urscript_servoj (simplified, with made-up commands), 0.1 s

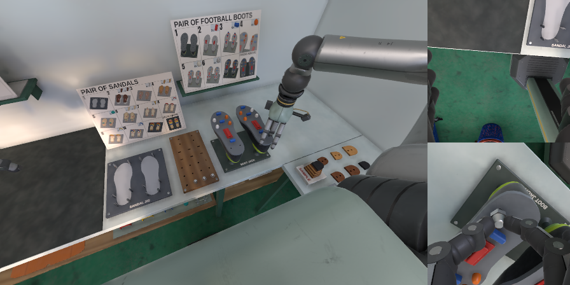R joints 125 71 -129 115 -80 7 -2, 441 -409 165, 1 0 -100, -69 73 0, 7, tips 0 -13 144, 23 78 145, 0 12 146, -23 78 145. L joints -15 133 16 109 -71 37 -142, 453 424 333, 0 0 -100, 0 -100 0, 126, tips 0 76 145, 23 -74 147, 0 -74 147, -23 -74 147. Torso joints 760. Base. Head -21 53. Camera 123 -27 660, 56 -22 -80, -36 -93 0
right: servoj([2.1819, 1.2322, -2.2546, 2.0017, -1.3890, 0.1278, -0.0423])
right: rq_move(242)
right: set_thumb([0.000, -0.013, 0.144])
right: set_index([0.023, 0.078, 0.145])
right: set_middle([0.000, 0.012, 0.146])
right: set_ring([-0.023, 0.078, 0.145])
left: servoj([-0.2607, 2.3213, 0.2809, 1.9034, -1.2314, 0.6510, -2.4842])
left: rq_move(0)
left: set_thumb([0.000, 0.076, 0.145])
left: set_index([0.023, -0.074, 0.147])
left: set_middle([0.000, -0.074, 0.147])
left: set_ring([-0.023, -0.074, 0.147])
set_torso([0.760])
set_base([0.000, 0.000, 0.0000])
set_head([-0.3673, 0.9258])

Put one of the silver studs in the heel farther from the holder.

right: servoj([2.1689, 1.2271, -2.2555, 2.0002, -1.3767, 0.1214, -0.0379])
right: rq_move(255)
right: set_thumb([0.000, -0.004, 0.140])
right: set_middle([0.000, -0.002, 0.140])
set_base([0.000, 0.000, 0.0002])
